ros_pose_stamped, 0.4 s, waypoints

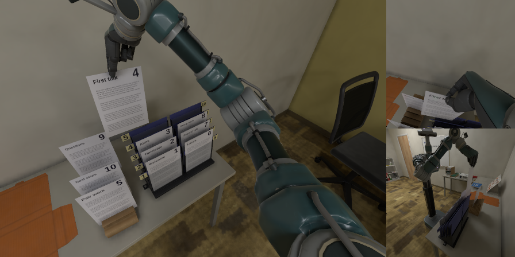R 633 -97 548, 8 35 -93, 99 -11 4, 0, tips 15 42 124, 16 52 126, 6 45 63, -10 42 56, -22 42 51. Base. Camera 126 -47 770, 62 -37 -69, -52 -86 0
pose: {position: {x: 0.6326, y: -0.0967, z: 0.5481}, orientation: {x: -0.729, y: -0.659, z: -0.149, w: 0.108}}
gripper: {position: 0.0000}
thumb: {thumb_x: 0.0145, thumb_y: 0.0417, thumb_z: 0.1239}
index: {index_x: 0.0164, index_y: 0.0524, index_z: 0.1257}
middle: {middle_x: 0.0062, middle_y: 0.0448, middle_z: 0.0630}
ring: {ring_x: -0.0098, ring_y: 0.0422, ring_z: 0.0562}
little: {little_x: -0.0220, little_y: 0.0421, little_z: 0.0507}
base: {forward: 0.0000, left: 0.0000, turn_left: 0.000}

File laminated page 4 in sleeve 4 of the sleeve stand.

pose: {position: {x: 0.6247, y: -0.1616, z: 0.5438}, orientation: {x: -0.720, y: -0.666, z: -0.155, w: 0.117}}
thumb: {thumb_x: 0.0159, thumb_y: 0.0522, thumb_z: 0.1205}
index: {index_x: 0.0179, index_y: 0.0409, index_z: 0.1212}
middle: {middle_x: 0.0062, middle_y: 0.0449, middle_z: 0.0630}
ring: {ring_x: -0.0099, ring_y: 0.0423, ring_z: 0.0562}
little: {little_x: -0.0214, little_y: 0.0413, little_z: 0.0512}
base: {forward: 0.0000, left: 0.0002, turn_left: 0.000}
